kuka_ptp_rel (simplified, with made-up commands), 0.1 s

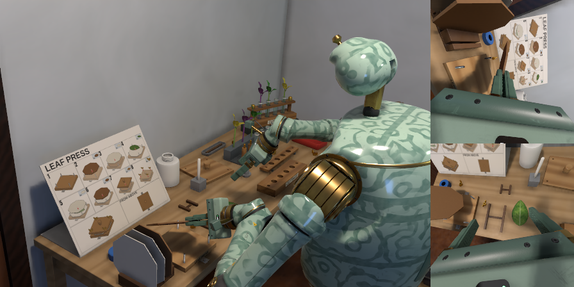R joints 54 46 -61 126 65 -94 -102, 482 -145 1020, 59 21 -78, 34 -94 0, 110. L joints 30 30 -67 122 4 -109 -5, 464 141 969, 91 17 -39, 42 -40 81, 3. Torso joints 387. Base. Camera -243 1082 1759, 51 -75 -42, -82 -57 4

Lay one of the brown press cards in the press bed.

L: PTP_REL {A1 -2.32, A2 -3.86, A3 -0.01, A4 -5.06, A5 -6.10, A6 -0.74, A7 6.78}
L: GRIP(0.0)
